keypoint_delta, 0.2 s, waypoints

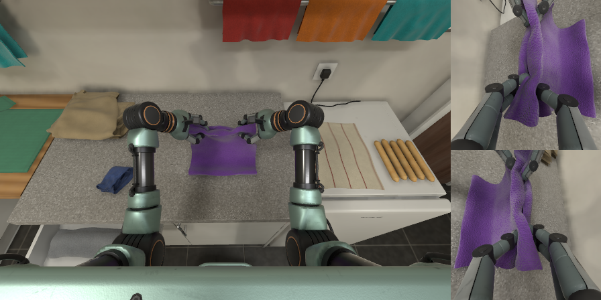R 58 537 445, -60 69 40, -2 -51 86, 4, tips 0 -16 146, 12 3 148, -12 7 147. L -77 537 443, 53 72 44, 0 52 -86, 1, tips 0 14 146, 12 -2 148, -12 -6 147. Base. Head 0 56. Camera 829, 0 83 56, 100 0 0

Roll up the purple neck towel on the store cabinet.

R497514518506502502507507495t500515495i500489495m500489495 L501515518496500502496505495t500488495i500511495m500510496 B500500500
